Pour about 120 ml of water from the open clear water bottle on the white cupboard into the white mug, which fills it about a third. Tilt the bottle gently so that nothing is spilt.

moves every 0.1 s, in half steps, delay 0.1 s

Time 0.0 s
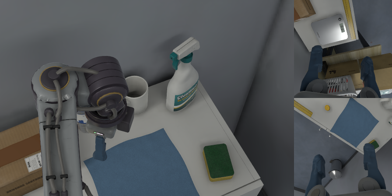C557 R479676338495600505528496596072e472636280 L395679295502600502488502401072e378637235

hold
B500495496
B500483487
B500467474
B501453464
B502447459
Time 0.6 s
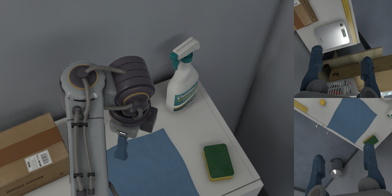C557 R493676339495600506533496594072e481636281 L407679300502600501482502402072e385637240

B503447460
B503455465
B502468475
B501485487
hold
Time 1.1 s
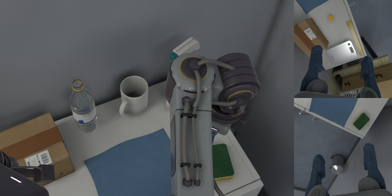C557 R529675339496600506544496590072e511636283 L439679311503600501471502404072e410637255

hold
hold
hold
hold
hold
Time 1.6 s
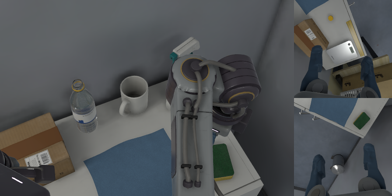C557 R528676339496600506544496590072e511636283 L438679311503600501470502404072e411637255

R483512514505502509500
R466526526511504515500
R444542542517506526500e627526483
R427552553523508532500e647544485
R413560562530510539500e648566496
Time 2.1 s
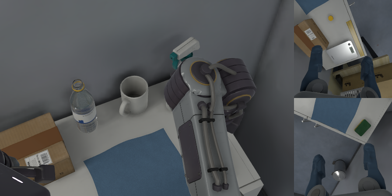C557 R523681343488599510546496589072e521638283 L438679311503600501470502404072e411637255

R404564567533510542500
R399570569535510543500
R399576569534510546500e601610538
R401580570534512546500e583612542
R404582567532512546500
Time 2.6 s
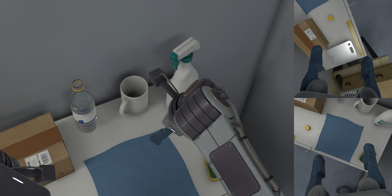C557 R505696356466589530553492585072e544652285 L438679311503600501470502404072e411637255

R408586566532512546500
R409588563531510544500
R413592562530510545500
R416592559530510545500
R420592558530512545500
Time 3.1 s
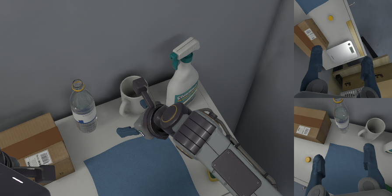C557 R487713370446569549561492579072e552669294 L438679311502600501470502404072e411637255

R423590555531512544500
R431588552531512544500
R436584548531510544500
R445580543530510545500
R454572538529510543500
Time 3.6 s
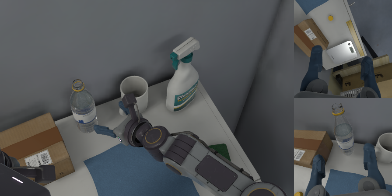C557 R473729381434540564568495573072e549682304 L438679311502600501470502404072e411637255

R466562530527510537500
R475548521523508530500
R485532511516506522500
hold
hold
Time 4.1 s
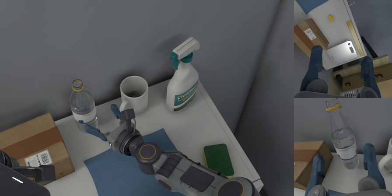C557 R467739386432516572572500569072e541697312 L438679311502600501470502404072e411637255

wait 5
R498500501
hold
hold
hold
R494514508
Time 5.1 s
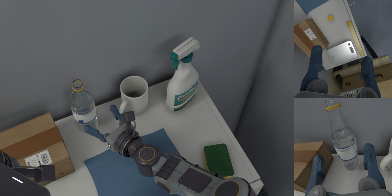C557 R466740386432514572573500569072e540699313 L438679311503600501470502404072e411637255

R487526517
R477538526
R471542533
R464544539
R461542542
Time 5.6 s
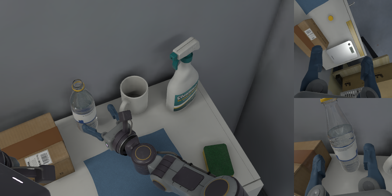C557 R463744390432513572573500569072e535702315 L438679311502600501470502404072e411637255

R459536543
R461530540
R466524537
R469518533
R473514528
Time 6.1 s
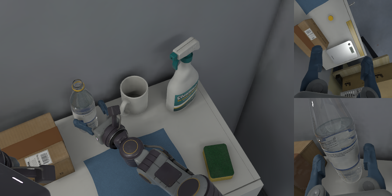C557 R456751398432513572572500569072e523710319 L438679311502600501470502404072e411637255

R478510522
R484506516
hold
hold
R500500500499500498473
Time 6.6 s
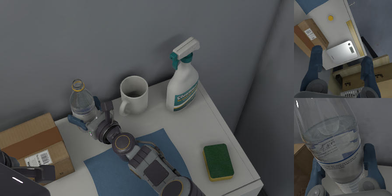C557 R452753402432514572573500569072e516714319 L438679311502600501470502404072e411637255

hold
hold
R500500500500500500500
hold
hold
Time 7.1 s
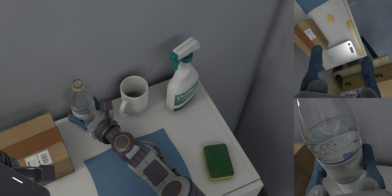C557 R452753402432514572573500569064e516713319 L438679311503600501470502404072e411637255

hold
hold
hold
hold
R504488499
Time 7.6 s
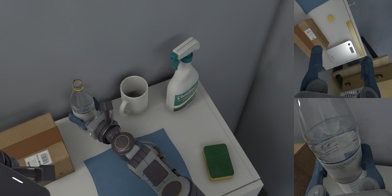C557 R452753402432514572573500569061e516714319 L438679311503600501470502404072e411637255

R508474498498500501500
R518462490492502501500
R529456484484502501500
R538458475473502502500
R544464469466502505500
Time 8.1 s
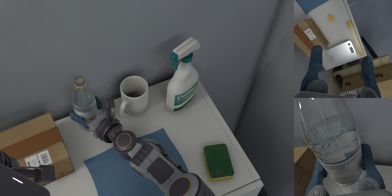C557 R454749401433517572573503568061e521708320 L438679311503600501470502404072e411637255

R549472463460504505500
R550480460458504506500
R551486458455504504500
R551490458455504504500
R550492458455504504500
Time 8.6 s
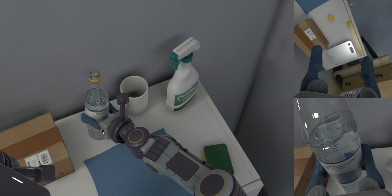C557 R463745394434533567575522563061e534697316 L438679311503600501470502404072e411637255

R548496459453504503500
R546500462453504503500
R545502464453504503500
R542506467453502503500
R539508470453502503500
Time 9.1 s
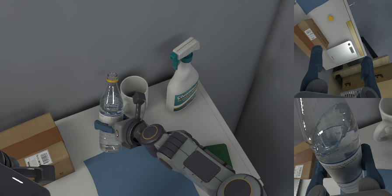C557 R473744386435551556576541551061e542690311 L438679311503600501470502404072e411637255

R534510476453502505500
R532512481455502504500
R527514485455502504500
R522516491457502504500
R516516497459500503500
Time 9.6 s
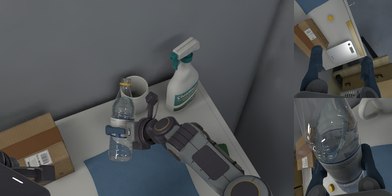C557 R480747381434564539575557535061e544688310 L438679311503600501470502404072e411637255

R511516501463500504500
R508514504469500502500
R506512504475500502500
R504508505482500502500
R501504504
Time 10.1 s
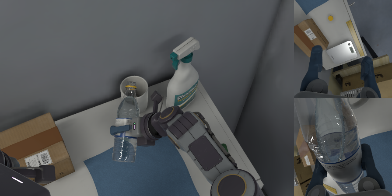C557 R482750380432570523574565520061e539689313 L438679311502600501470502404072e411637255

hold
hold
hold
hold
hold
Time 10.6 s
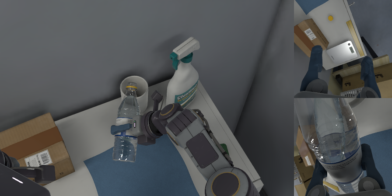C557 R482751381432570520573566517061e537689314 L438679311503600501470502404072e411637255

hold
hold
hold
hold
hold
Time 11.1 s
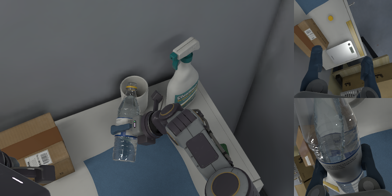C557 R482751381432570520573566517061e537689314 L438679311503600501470502404072e411637255

R502494499496500501500
R501490497490500501500
R501484497484500501500
R499480496478500503500
R499478496478500503500
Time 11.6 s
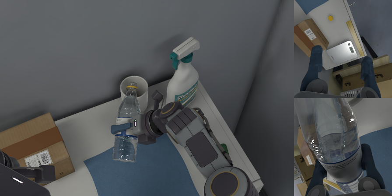C557 R482750380432571517573567514061e536689314 L438679311503600501470502404072e411637255

R499478498478500503500
R499480498482500502500
R500484500485500501500
R499486498490500501500
R500488500492500501500
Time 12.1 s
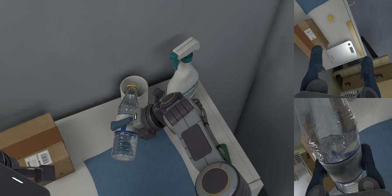C557 R482747380430571507572570505061e532688316 L438679311503600501470502404072e411637255

R500490500492500501500
R500490500
R500492500494500502500
R500492500
R502494499496500501500
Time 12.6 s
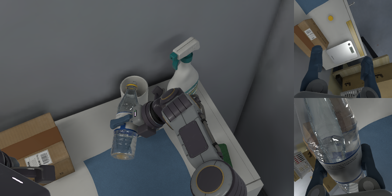C557 R482745380430571503571570501061e530687317 L438679311503600501470502404072e411637255

hold
R500494500
R500494500498500501500
hold
R501496502496500499500
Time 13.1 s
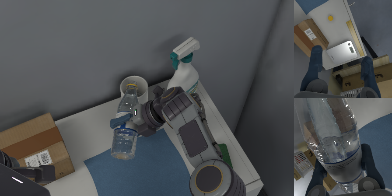C557 R482744379430571502571570500061e530687317 L438679311503600501470502404072e411637255

R501496502
R500496500
R500496500498500501500
R502496499
R502496499498500501500
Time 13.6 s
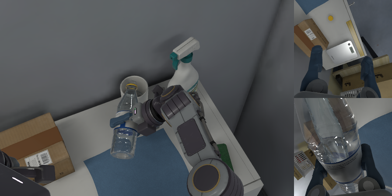C557 R482744379430571501571570498061e529687318 L438679311503600501470502404072e411637255

R500494500498500501500
hold
R501494502498500501500
hold
R503496501496500501500
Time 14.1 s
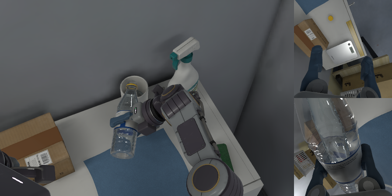C557 R482743379429571500571571498061e528687318 L438679311503600501470502404072e411637255

R500496500
R500496500
R500496500497500499500
hold
R501496502
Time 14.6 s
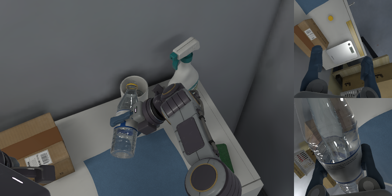C557 R482743379429571498571571496061e528687318 L438679311503600501470502404072e411637255

R500494500498500501500
hold
R500494500498500501500
R500496500498500501500
R501496502
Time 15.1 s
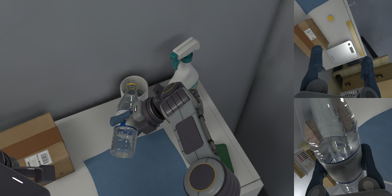C557 R482742379429571498571571495061e527687318 L438679311503600501470502404072e411637255

R501498502
R501502502502500499500
R501510502508500499500
R501518502516500499500
R501528504525500498500
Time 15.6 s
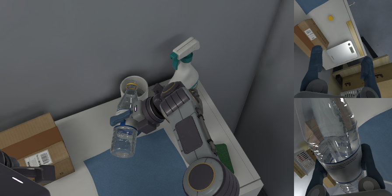C557 R482742379429571498571571496061e527687318 L438679311503600501470502404072e411637255

R501534504530500496500
R502532506532500496500
R501526504532500496500
R504522505530502496500
R504518505527502498500
